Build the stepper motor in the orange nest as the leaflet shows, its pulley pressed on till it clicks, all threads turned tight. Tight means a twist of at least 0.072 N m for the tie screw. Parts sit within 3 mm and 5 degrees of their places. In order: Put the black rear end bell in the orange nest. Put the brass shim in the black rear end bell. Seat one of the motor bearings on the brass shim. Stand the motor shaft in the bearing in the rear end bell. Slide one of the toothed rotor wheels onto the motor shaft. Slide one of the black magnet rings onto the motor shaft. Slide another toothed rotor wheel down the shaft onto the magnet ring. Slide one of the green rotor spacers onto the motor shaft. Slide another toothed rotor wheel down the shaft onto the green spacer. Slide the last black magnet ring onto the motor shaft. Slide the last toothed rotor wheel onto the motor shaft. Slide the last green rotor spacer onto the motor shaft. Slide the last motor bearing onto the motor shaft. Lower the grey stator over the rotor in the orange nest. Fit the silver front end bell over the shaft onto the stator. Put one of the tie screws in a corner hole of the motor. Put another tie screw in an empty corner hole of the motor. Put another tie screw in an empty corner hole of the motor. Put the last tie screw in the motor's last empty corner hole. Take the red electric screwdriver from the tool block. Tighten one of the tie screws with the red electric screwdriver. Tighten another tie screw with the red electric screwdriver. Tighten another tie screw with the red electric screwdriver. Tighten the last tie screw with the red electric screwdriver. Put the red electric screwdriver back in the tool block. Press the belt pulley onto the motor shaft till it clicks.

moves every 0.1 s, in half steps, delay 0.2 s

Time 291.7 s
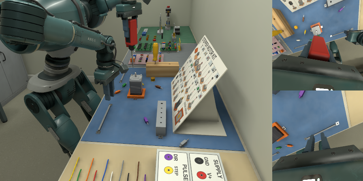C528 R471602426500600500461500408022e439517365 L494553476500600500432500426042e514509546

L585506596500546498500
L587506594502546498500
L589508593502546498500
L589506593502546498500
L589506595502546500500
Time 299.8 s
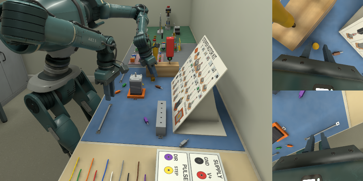C528 R471602426500600500461500408022e439517365 L520621511531594513538500408038e505545575

L498510500
hold
hold
L500500500500500500462
hold
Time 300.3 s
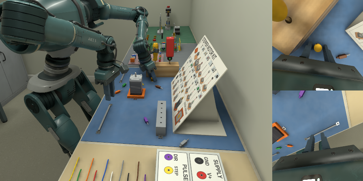C528 R471602426500600500461500408022e439517365 L520627512531594513538500408038e505547575

hold
hold
hold
hold
L500494500
L502480500
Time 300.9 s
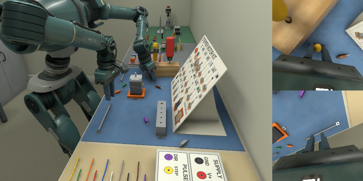C528 R471602426500600500461500408022e439517365 L520627512531594513538500408025e505547575

L500454496e502476504
L493424488e504466506
L480408469500504500500e513466489
L465408442500512500500e528474460
L452416418500518500500e542476430
